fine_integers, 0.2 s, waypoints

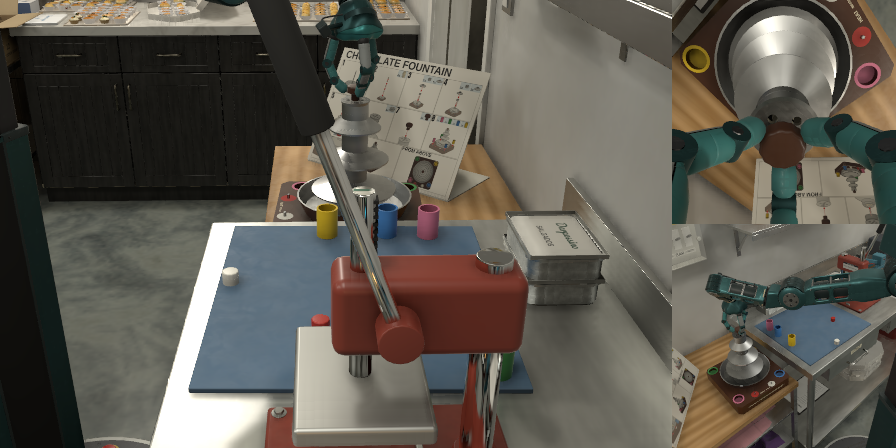R 403 478 1084, 0 0 -100, -67 74 0, 29, tips 0 -23 153, 19 11 152, -19 11 153. Base. Camera 916 -831 1458, -35 83 -43, 92 39 0
40349,47808,108381,11281,-29311,18,2878,0,-2348,15254,1931,1115,15186,-1930,1115,15265,0,0,0

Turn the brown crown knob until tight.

40307,47738,108366,14769,-27718,22,3172,0,-2548,15254,2079,1185,15178,-2030,1215,15265,5,-3,1
